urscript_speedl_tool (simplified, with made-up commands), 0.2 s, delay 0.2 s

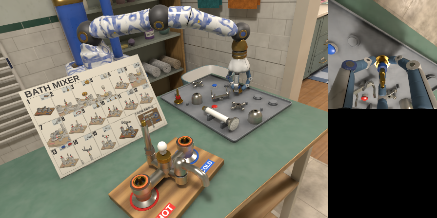R 283 470 879, 1 100 0, 56 -1 -83, 34, tips 0 -25 146, 22 12 147, -21 12 147. Base. Camera 498, -7 52 85, 99 13 0

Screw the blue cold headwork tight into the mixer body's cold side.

speedl(in_tool([0.000, 0.000, 0.000, 0.00, 0.00, 0.00]), a=5)
rq_move(235)
set_thumb([0.000, 0.020, 0.000])
set_index([-0.011, -0.003, -0.004])
set_middle([0.014, -0.005, -0.003])
set_base([0.000, 0.000, 0.00])
